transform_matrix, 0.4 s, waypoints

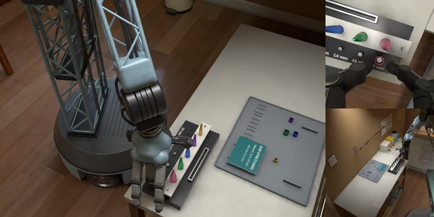R 344 -643 78, 11 0 -99, -16 -99 -2, 24, tips 0 -25 176, 30 108 169, 0 22 178, -30 108 169. Base. Camera 406 -1126 881, -7 66 -75, 100 10 0
matrix: 0.981 -0.163 0.106 0.344 -0.164 -0.986 0.003 -0.643 0.104 -0.020 -0.994 0.078; gripper: 0.024; thumb: 0.000 -0.025 0.176; index: 0.030 0.108 0.169; middle: 0.000 0.022 0.178; ring: -0.030 0.108 0.169
base: 0.000 0.000 0.000

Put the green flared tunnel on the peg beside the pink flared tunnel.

matrix: 0.978 -0.164 0.128 0.365 -0.161 -0.986 -0.030 -0.629 0.131 0.009 -0.991 0.132; gripper: 0.026; thumb: 0.000 -0.026 0.176; index: 0.030 0.124 0.158; middle: 0.000 0.024 0.178; ring: -0.030 0.123 0.159
